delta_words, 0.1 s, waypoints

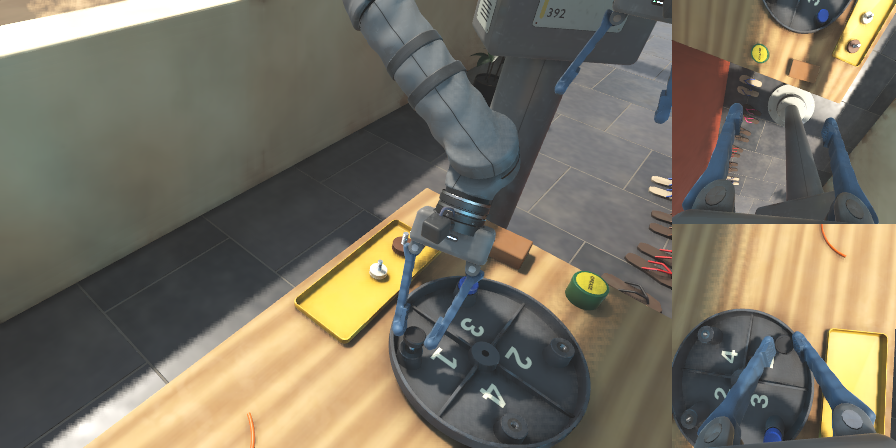R 147 523 381, -23 86 -45, -90 -1 44, 28. L 427 296 642, 0 100 0, -86 0 51, 124. Camera 1397, 5 66 75, 100 -7 0

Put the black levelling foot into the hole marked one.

R right 0 close 28 L right 0
